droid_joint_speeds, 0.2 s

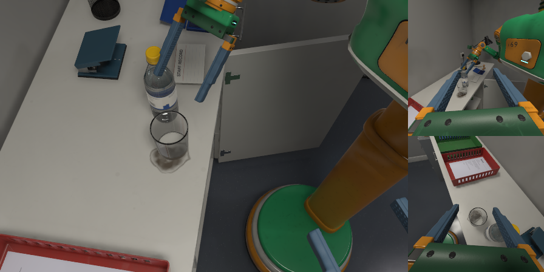R joints -32 19 52 142 -113 82 -27, 299 -282 609, 70 20 -69, 30 -96 2, 80. L joints 41 46 -30 88 -38 89 -71, 312 66 763, -30 -95 -7, -95 30 6, 80. Torso joints 930. Camera 480 46 1113, -27 -38 -89, -81 59 -1

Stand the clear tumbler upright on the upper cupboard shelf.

[0.36, -0.04, -0.93, -0.43, -1.11, -0.26, 0.31, 0.00, -0.01, 0.01, 0.01, 0.01, 0.01, 0.00, 0.00, 0.00, 0.000]
